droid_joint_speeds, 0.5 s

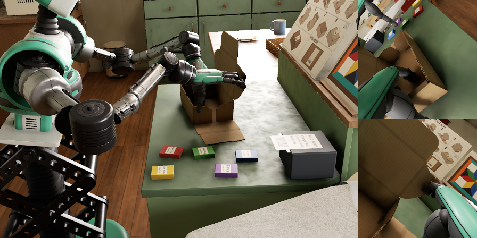R joints 82 60 -70 124 34 -60 60, 578 -139 103, 39 9 -92, 90 19 40, 96, tips 15 -29 113, 21 122 113, 4 123 115, -12 123 111, -29 119 91. L joints 62 34 -40 93 80 -86 -48, 543 103 18, 10 3 -99, -4 100 3, 93, tips 15 6 125, 23 -99 125, 6 -104 125, -10 -40 66, -21 -39 59. Torso joints 183. Base. Camera 336 -1266 567, 9 90 -42, 99 -12 -5

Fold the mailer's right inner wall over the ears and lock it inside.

[0.01, -0.11, 0.00, -0.14, 0.00, 0.01, -0.05, 0.00, 0.000, 0.000, 0.000, 0.000, 0.003, 0.002, 0.000, 0.000, 0.000, 0.000, 0.000, 0.000, 0.000, 0.000, 0.000, 0.00, 0.00, 0.00, 0.00, 0.00, 0.00, 0.00, 0.02, 0.000, 0.000, 0.000, 0.000, 0.000, 0.000, 0.000, 0.018, 0.000, 0.000, 0.000, 0.000, 0.000, 0.000, 0.000, 0.000, 0.000, 0.000, 0.000]
